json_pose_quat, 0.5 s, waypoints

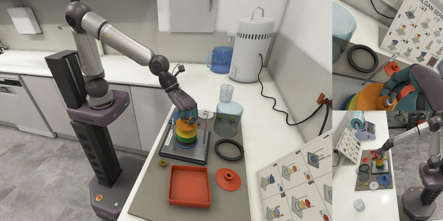R 576 -106 149, 2 -1 -100, 93 -36 2, 21, tips 15 28 124, 24 64 125, 6 64 125, -10 40 59, -21 39 54. Base. Camera 689 -626 567, -29 76 -57, 94 33 -5
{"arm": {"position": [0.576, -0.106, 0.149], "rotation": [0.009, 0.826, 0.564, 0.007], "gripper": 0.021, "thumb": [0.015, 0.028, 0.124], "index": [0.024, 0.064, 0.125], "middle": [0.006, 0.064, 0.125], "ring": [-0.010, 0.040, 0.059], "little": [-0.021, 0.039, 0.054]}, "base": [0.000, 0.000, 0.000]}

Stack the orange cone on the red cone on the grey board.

{"arm": {"position": [0.588, -0.113, 0.257], "rotation": [0.010, 0.821, 0.571, 0.007], "gripper": 0.006, "thumb": [0.016, 0.039, 0.121], "index": [0.023, 0.058, 0.123], "middle": [0.006, 0.060, 0.124], "ring": [-0.010, 0.041, 0.056], "little": [-0.021, 0.040, 0.052]}}
